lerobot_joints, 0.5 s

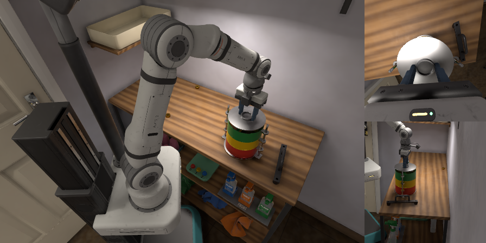R joints -33 16 108 0 55 -13, 460 257 214, 0 0 -100, 72 -70 0, 49. Torso joints 433. Base. Camera 236 -379 810, -5 72 -70, 100 0 -7
{"j1.pos": -32.6, "j2.pos": 16.4, "j3.pos": 108.1, "j4.pos": 0.1, "j5.pos": 55.4, "j6.pos": -13.4, "grip.pos": 45, "t1.pos": 433.1, "forward.pos": 0.0, "left.pos": 0.0, "turn_left.pos": 0.0}

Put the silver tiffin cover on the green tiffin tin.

{"j1.pos": -32.6, "j2.pos": 17.9, "j3.pos": 109.3, "j4.pos": 0.1, "j5.pos": 52.8, "j6.pos": -13.4, "grip.pos": 35, "t1.pos": 433.2, "forward.pos": 0.2, "left.pos": 0.0, "turn_left.pos": 0.0}
